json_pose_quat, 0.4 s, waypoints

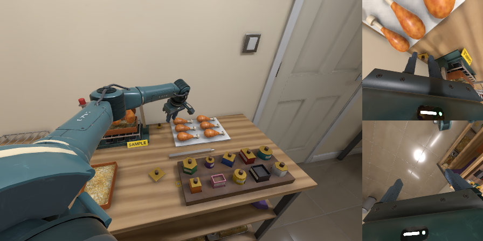R 330 -399 330, 0 0 -100, 0 100 0, 110. L 596 453 98, 7 36 -93, -98 21 1, 29. Base. Head 34 34. Camera 102 50 523, 68 46 -57, 56 -83 0
{"right": {"position": [0.330, -0.399, 0.330], "rotation": [0.000, 0.000, 1.000, 0.001], "gripper": 0.110}, "left": {"position": [0.596, 0.453, 0.098], "rotation": [0.143, -0.616, 0.765, 0.122], "gripper": 0.029}, "base": [0.000, 0.000, 0.000], "head": [0.599, 0.602]}

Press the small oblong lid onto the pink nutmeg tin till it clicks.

{"right": {"position": [0.330, -0.399, 0.331]}, "left": {"position": [0.596, 0.510, 0.092], "rotation": [0.192, -0.496, 0.839, 0.116], "gripper": 0.032}}
